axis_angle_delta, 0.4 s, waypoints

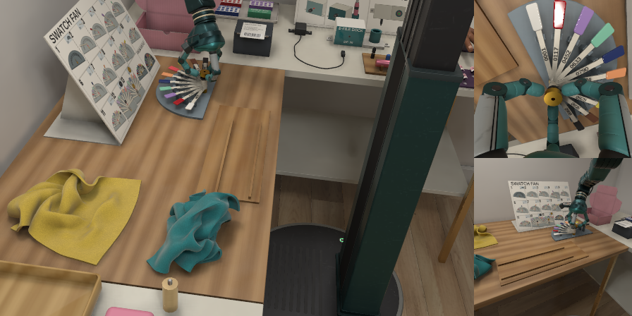R 408 -151 55, 1 0 -100, 60 -80 0, 31, tips 0 -24 136, 21 12 136, -20 12 136. Base. Camera 196 1151 766, 6 -80 -60, -99 -13 7

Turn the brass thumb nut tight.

position: 0.1 0.0 0.1; rotation: -0.01 0.00 1.00 50.2; gripper: 3.2; thumb: 0.0 -0.1 0.1; index: 0.0 0.0 0.0; middle: 0.0 0.0 0.0
base: 0.0 0.0 0.0
